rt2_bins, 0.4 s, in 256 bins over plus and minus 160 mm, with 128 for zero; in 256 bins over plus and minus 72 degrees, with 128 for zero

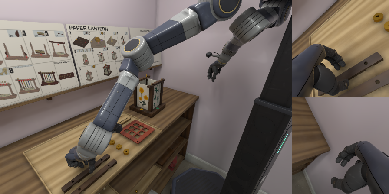R 303 -198 218, 0 0 -100, 83 -56 0, 34, tips 15 23 125, 24 71 126, 6 71 125, -10 40 67, -21 39 60. L 177 663 31, 0 0 -100, -94 -34 0, 29, tips 15 -25 125, 24 -69 125, 6 -69 126, -10 -40 66, -21 -39 60. Base. Camera -256 693 498, 76 -49 -41, -53 -85 3

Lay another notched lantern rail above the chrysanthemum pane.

0 128 128 128 128 128 128 165 128 128 128 128 128 128 128 128 128 128 128 128 128 128 128 128 128 121 128 128 128 177 128 128 128 128 128 128 128 128 128 128 128 128 128 128 128 128 128 128
